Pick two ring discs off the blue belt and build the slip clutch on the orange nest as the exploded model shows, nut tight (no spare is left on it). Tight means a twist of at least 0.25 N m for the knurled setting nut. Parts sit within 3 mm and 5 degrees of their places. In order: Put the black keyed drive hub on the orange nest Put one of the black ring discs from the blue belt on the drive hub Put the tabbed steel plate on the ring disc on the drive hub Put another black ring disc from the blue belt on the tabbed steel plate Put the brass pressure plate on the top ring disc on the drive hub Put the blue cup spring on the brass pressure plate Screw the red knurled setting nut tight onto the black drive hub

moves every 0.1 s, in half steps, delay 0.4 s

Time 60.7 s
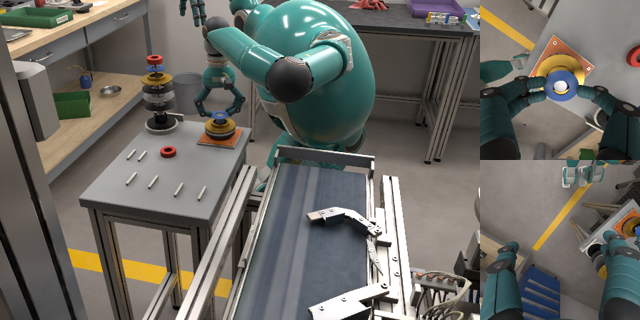C532 R461584589499600500548500412126t500425646i512574647m488574647e477532662 L487635511501600497406500467041t500532630i512474631m488473631e527585451

Le500502500
hold
hold
Lt500498500i500501500m500501501
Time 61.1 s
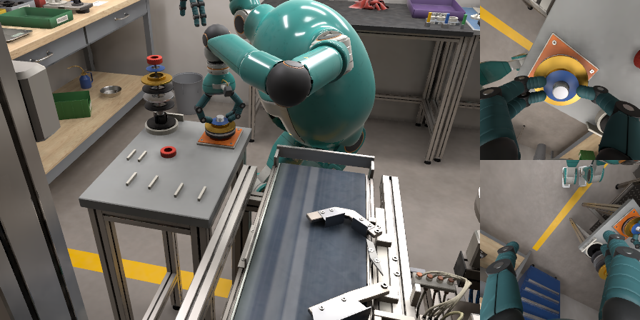C532 R461584589499600499548500412126t500425646i512574647m488574647e477532662 L487638511501600497406500467041t500532630i512474631m488473631e528585451

Lt500501501i500495502m500496503
Lt500504504i500492504m500492504
Li500491504m500491504
Lt500504502i500491503m500491504
L500502500
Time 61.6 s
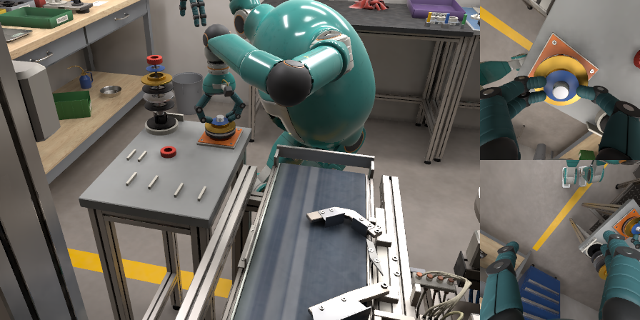C532 R461584589499600500548500412126t500425646i512574647m488574647e477532662 L487638511501600497406500467041t500532630i512474631m488473631e527585451

L500484500t500501500i500499500m500499500
L496468496m500501499
L474454484500496500500
L453450468500490500500
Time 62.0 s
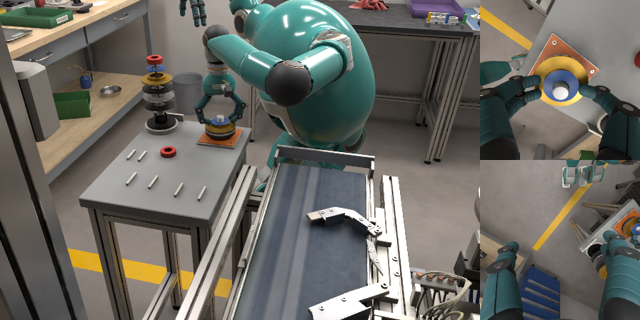C532 R461584589499600500548500412126t500425646i512574647m488574647e477532662 L487638511501600497406500467055t500536633i512464635m488464635e527586451

L434472454502486502500
L419500447502484502500
L417524443502482502500
L419536445500482502500
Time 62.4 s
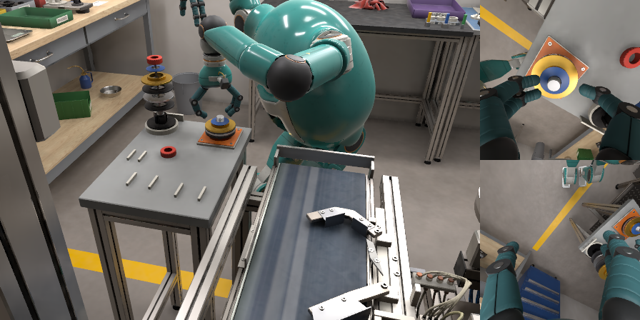C532 R461584589499600499548500412126t500425646i512574647m488574647e477532662 L482629508501600497407500464055t500536633i512464635m488465634e527582452

L425546448500484502500
L432548454500484502500
L449538464500488502500
L468524479500492502500
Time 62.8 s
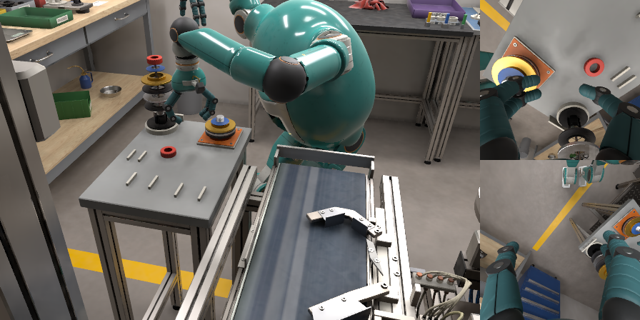C532 R461584589499600500548500412126t500425646i512574647m488574647e477532662 L464633496501600499412500452055t500536633i512464635m488465634e523585453

L483512491
hold
L500500498
hold
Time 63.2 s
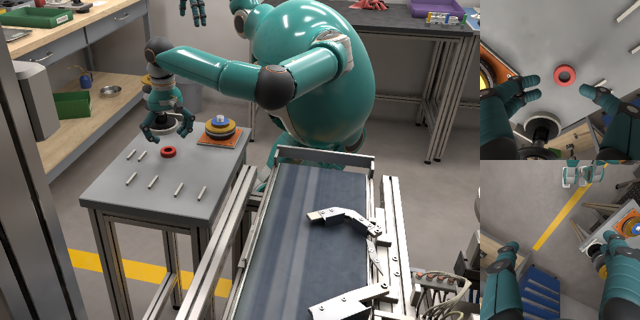C532 R461584589499600500548500412126t500425646i512574647m488574647e477532662 L453641488501600500417501444055t500536633i512464635m488465634e519590455

hold
hold
hold
hold
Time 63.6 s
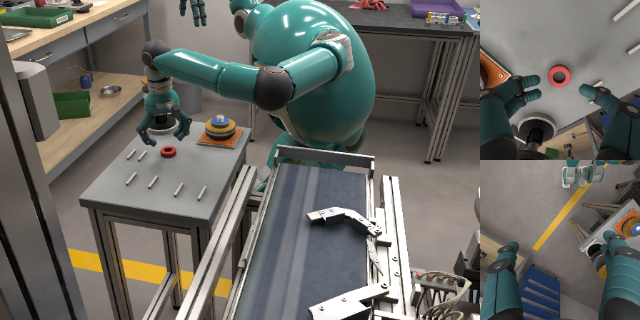C532 R461584589499600500548500412126t500425646i512574647m488574647e477532662 L452641488500600500417500444055t500536633i512464635m488465634e519590455

hold
L502508500t500497497i500502498m500502499
L504520500t500497500i500502500m500502500e508500495
L504534498t500499499i500503496m500503496e506508495
L502542500t500499500i500501500m500501500
L502538500t500498500i500502500m500501500
L500524500t500499498i500499500m500499500
L500512500t500499501i500501499m500501499
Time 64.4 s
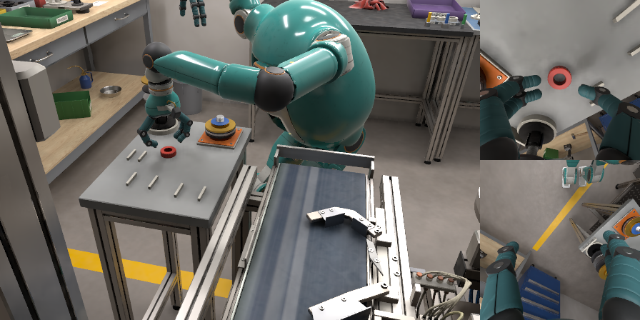C532 R461584589499600500548500412126t500425646i512574647m488574647e477532662 L453644487500600500417500444051t500534632i512466634m488467634e520591455

Lt500498500i500503498m500503498
Lt500501499i500499500m500499500
Lt500499499i500501500m500501500
Lt500496498i500502499m500502499
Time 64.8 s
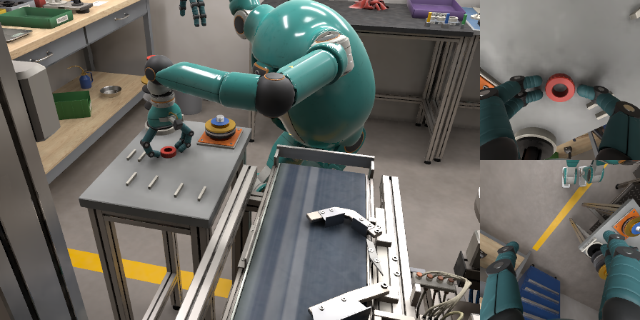C532 R461584589499600499548500412126t500425646i512574647m488574647e477532662 L453651487500600500417500444048t500533631i512468633m488468633e520594455

Lt500497499i500503499m500504499
Lt500498499i500503499m500503499
Lt500494499i500506499m500506499
Lt500495500
Lt500496500i500505500m500505500
Lt500499499i500502499m500503499
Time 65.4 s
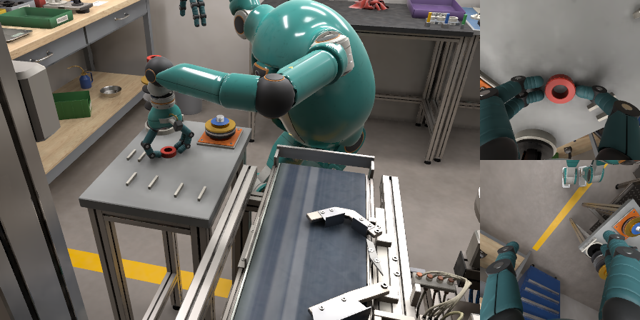C532 R461584589499600500548500412126t500425646i512574647m488574647e477532662 L453651487500600500417500444042t500530630i512471631m488471631e520594455

Lt500493496i500507497m500507497
L500502500t500487493i500511495m500511495
Lt500486493i500511495m500512495
Lt500486494i500512495m500513495
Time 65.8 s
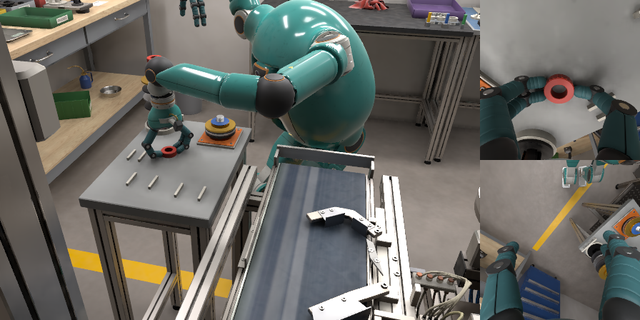C532 R461584589499600500548500412126t500425646i512574647m488574647e477532662 L453651487500600500417500444036t500527630i512474631m488474631e520594455

hold
L500498500
L500488500
L500474500
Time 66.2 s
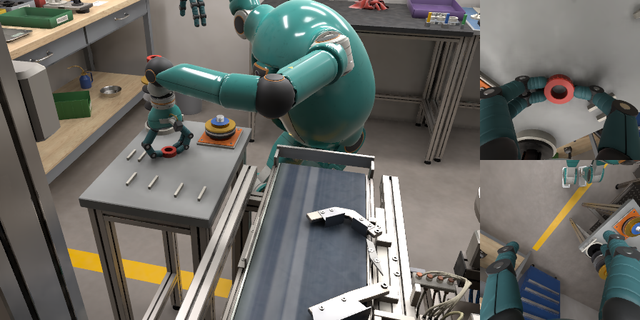C532 R461584589499600500548500412126t500425646i512574647m488574647e477532662 L453651487500600500417500444034t500526629i512475630m488475630e520594455

L500452500
L502432502500498500500
L513422509500492500500
L526424520500482500500
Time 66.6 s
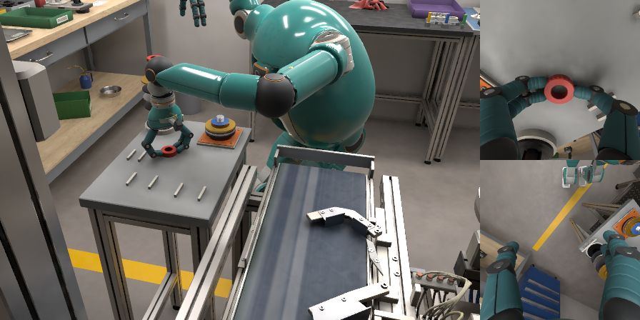C532 R461584589499600500548500412126t500425646i512574647m488574647e477532662 L453650487500600500417500444034t500526629i512475630m488475630e520593455

L549448534498458500500
L569476548500436498500
L579494555500424498500
L586500559500422500500e531480487
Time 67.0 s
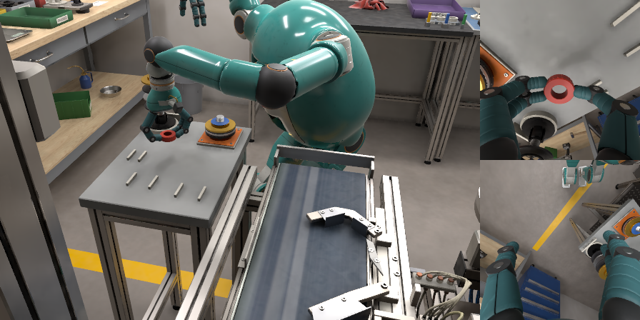C532 R461584589499600500548500412126t500425646i512574647m488574647e477532662 L455635489499600500420500440034t500526629i512475630m488475630e521585454

L586500561502424500500
L581500557502428498500
L562502545502444498500
L541502529502464498500
